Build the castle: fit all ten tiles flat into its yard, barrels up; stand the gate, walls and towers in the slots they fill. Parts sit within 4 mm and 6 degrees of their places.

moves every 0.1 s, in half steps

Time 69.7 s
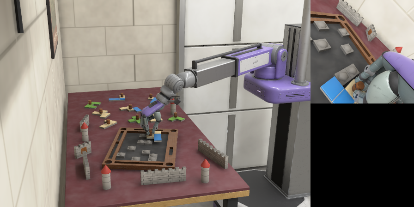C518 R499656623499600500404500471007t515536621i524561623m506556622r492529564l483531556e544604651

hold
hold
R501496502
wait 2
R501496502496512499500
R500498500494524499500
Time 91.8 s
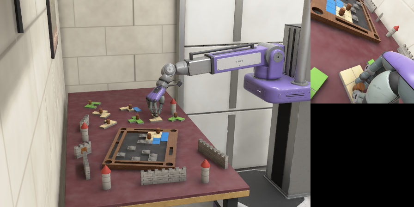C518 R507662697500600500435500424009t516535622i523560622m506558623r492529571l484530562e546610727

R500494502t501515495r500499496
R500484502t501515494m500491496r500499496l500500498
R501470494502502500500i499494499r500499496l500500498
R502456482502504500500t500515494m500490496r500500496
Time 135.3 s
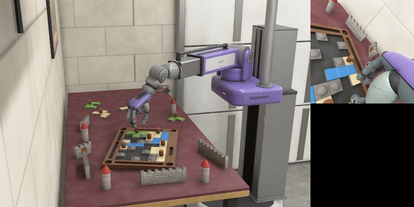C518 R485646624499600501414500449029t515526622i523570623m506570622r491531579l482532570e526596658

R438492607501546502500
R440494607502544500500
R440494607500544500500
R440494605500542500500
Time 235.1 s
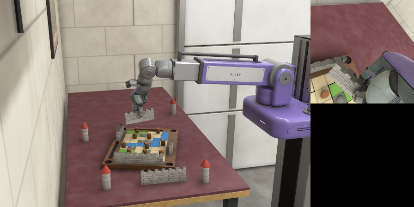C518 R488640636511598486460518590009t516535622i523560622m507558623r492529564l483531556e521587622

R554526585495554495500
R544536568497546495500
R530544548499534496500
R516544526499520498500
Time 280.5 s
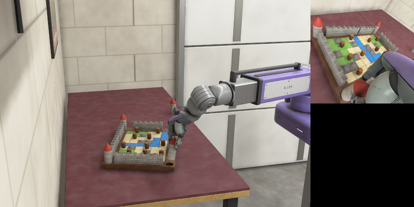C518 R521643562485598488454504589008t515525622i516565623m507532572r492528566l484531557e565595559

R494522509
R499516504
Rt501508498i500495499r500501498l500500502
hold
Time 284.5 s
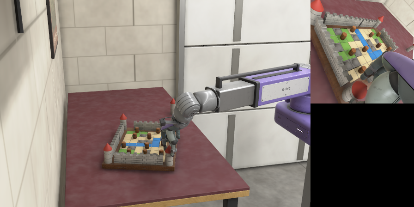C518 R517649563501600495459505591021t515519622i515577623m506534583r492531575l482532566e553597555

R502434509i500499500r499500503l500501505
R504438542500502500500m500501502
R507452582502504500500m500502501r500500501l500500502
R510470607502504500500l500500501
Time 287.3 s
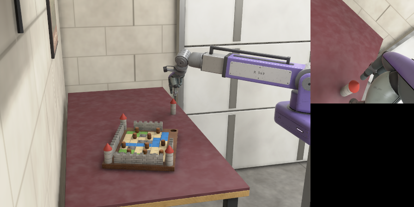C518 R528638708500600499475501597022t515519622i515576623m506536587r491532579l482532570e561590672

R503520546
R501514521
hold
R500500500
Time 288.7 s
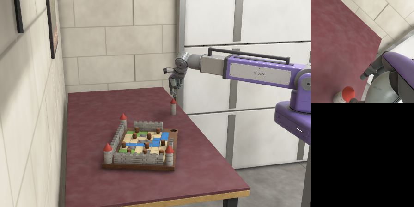C518 R528641714500600500476500597022t515519622i515576623m506536587r491532579l482532570e561592676

R502520500
R502542499
R500544498
R500534498
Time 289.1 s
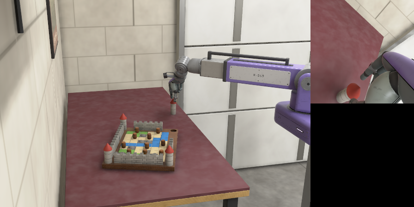C518 R528648714500600500476500597022t515519622i515576623m506536587r491532579l482532570e561598676

R502528500
R502526500t500501500i500499500
R500520500t500505500i500496500
R500516500
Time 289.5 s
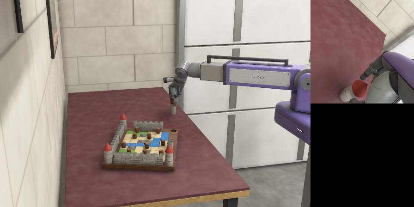C518 R528653714500600500477500597021t515519622i515576623m506536587r491532579l482532570e561602676

R502510500
Rt500504500i500497500
Rt500504500
hold
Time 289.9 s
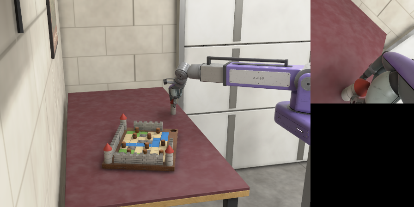C518 R529655714500600500476500597013t515525622i515571623m506536587r491532579l482532570e561603676

Rt500504500i500498500
Rt500504500i500498500
Rt500504500
Rt500502499i500499500
Rt500506498i500494499m500499498r500499497l501500499
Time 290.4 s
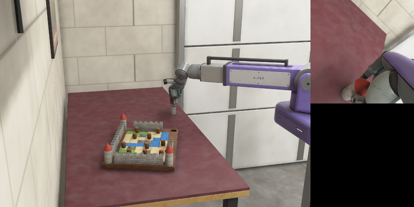C518 R529655714500600500476500597010t515528622i515570623m506536587r491532579l482532570e561603676

R500494500t501511496i501489498m500498496r500499496l501499496
R500486500t501509497i501490498m500498496l502499496
R500474490500502498500t501509497i501492499m500498496r500499496l502499496
R500462475i501494499m500498496r500499496l502500496
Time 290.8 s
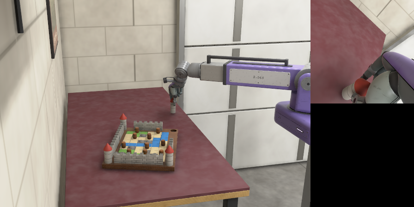C518 R528652713500600500477500597007t515529622i515568622m507534583r491531575l483531566e561601676

R497458452501502496500t501508498m500498496r500499496l501499496
R493460426502502492500i501494499m500499496r500499496l501499496
R492466406502502490500t500507498m500499496r500499496l500499497
R491472397502502492500m500499496r500499496
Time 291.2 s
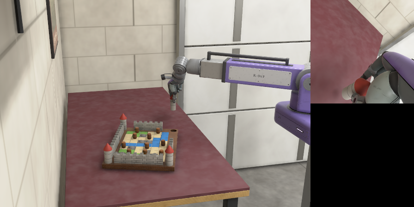C518 R527644700505600502478499598006t515529622i516568623m507533578r491529571l484530561e558595664

R492478395500502492500i500495499m500499496r500499496l500501499
R492484395500504492500m500500497r500499496l500501499
R490486393500504492500
R490488393500502492500m500501498r500500497
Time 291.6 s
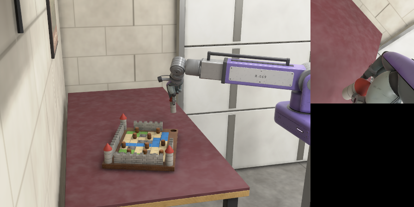C518 R526641679510599503481499598006t515529622i515569622m507532574r492528568l483531559e554592646

R490492393500502492500
R492496393500502492500
R492502395500502492500
R491508397500502492500
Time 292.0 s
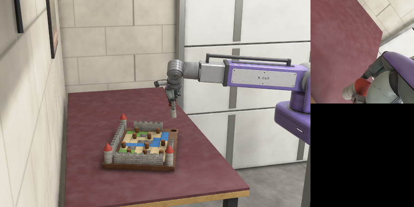C518 R524640657515599504482499598006t515529621i515569622m507533573r492528567l483531558e550591627

R492518414500502492500
R495528435500502492500r500501498
R497532462
R500528484499502498500
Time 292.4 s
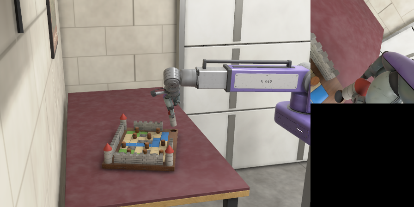C518 R523645643520598504483499599006t515529621i515569622m507533573r492529567l483531558e546595616

R501518496t501506499r500501497
R500508500
hold
hold
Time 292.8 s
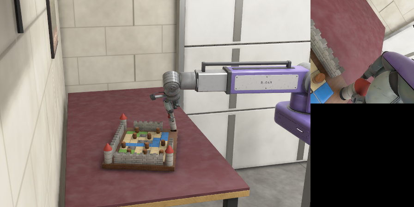C518 R523647643520598503484500599007t515529622i515569622m507533573r492530566l483531558e546598615

hold
hold
R501498502
hold
R501500502
R501500502
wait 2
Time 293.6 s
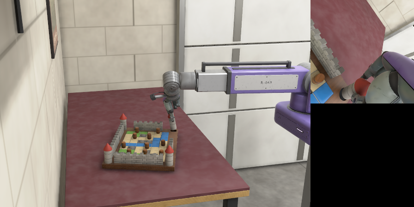C518 R523647643520598503484500599007t515529622i515569622m507533573r492530566l483531558e546598616

R502502500497500497500
R501508502493500496500
R500510502493502496500
R500508502
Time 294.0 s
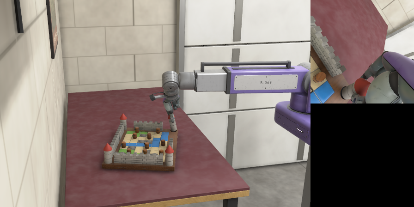C518 R523649643522597500484504599007t515529622i515569622m507533573r492530566l483531558e545598617

R496504499
R492502498500500502500
R498502500498500510500
R510502502498500518500
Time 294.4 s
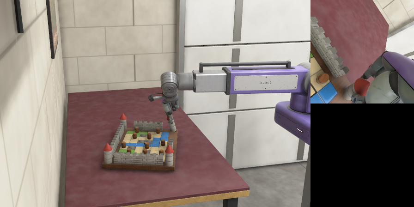C518 R522650643522598499485504599007t515529622i515569622m507533573r492530566l483531558e545599617

R519504505496500524500
R520506503496500524500
R518506504497500520500
R512506503499500514500
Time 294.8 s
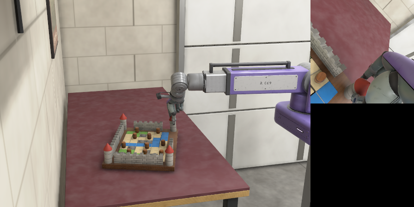C518 R524651643507600497484504599007t515529622i515569622m507533573r492530566l483531558e555600618

R508502502498500508500
hold
hold
hold
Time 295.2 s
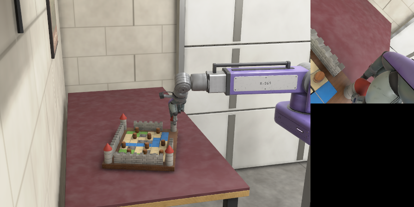C518 R525652643502600496484504599007t515529622i515569622m507533573r492530566l483531558e558600619

hold
Rt501505499i501496500r500500499
Rt500502500i500499500l500500501
Rt500499500i500500499r499500500l499500500
Ri500500499r499500500l501500500
Rt500499500i500501500r500500499l501500500
Rt500499500r501500500l501500500
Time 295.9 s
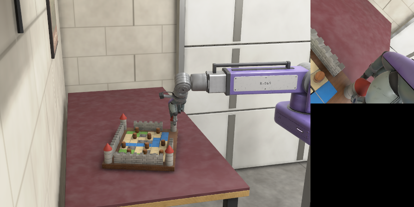C518 R525652643502600496484504599008t515528622i515570622m507533573r492529566l483531558e558600619

Rt500497500i500503501
Rt500493500i500505501m500501503r500500503l500500503
Rt500492500i500505500r499501505l500500505
Rm500500508r499501506l500499507
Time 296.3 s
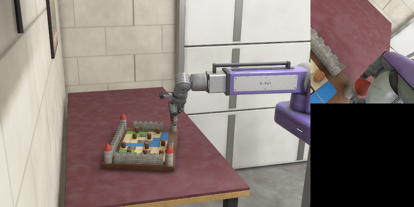C518 R525652643502600496484504599017t515522622i515575623m507533575r492530569l483531560e558600619

Rm500500507r499501505l500501508
Rm500501505l500501505
Rm500501504r500501503l500502505
R500496502r500501503
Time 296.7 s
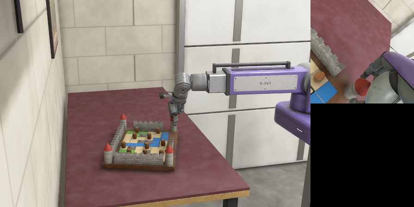C518 R525652643502600496484504599021t515519622i515576623m507534582r492531575l482531567e558600619

R500484502m499501503
R502468500m499501503r500500502l500501502
R502446500l500501502
R502426500t500498500i500502500m500501502
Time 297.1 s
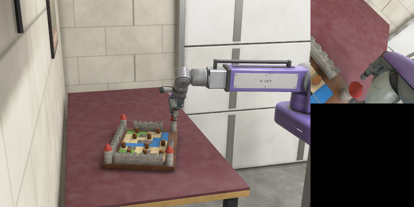C518 R525644643502600496484504599021t515519622i515577623m506535585r492532578l482532570e558595619

R504404501t500494500i500505500m500502502
R513392499502500500500t500491500i500508500
R521398497504500501500t500489500i500510500
R530416497504500501500t500489500i500511499
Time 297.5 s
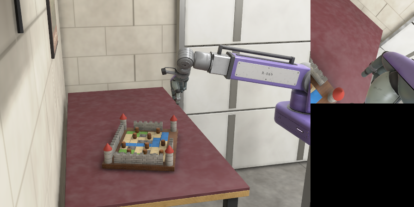C518 R528624643501600498484502599037t515509622i515586623m506536587r492532578l482533570e560579618

R531440497504500501500t500489500i500510499
R530460497504500501500
R519480498
R508492500502500500500
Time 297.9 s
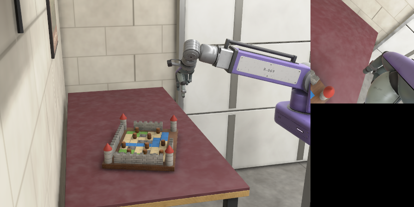C518 R533617642500600500484500599049t515501622i515594621m506536587r492532578l482533570e565573617

hold
hold
hold
hold
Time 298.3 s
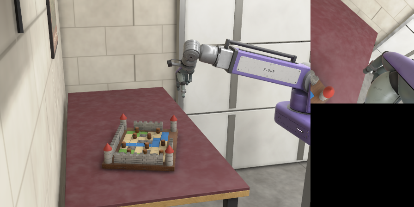C518 R533617642500600500484500599050t515500622i515594621m506536587r492532578l482533570e565573617

hold
hold
hold
hold
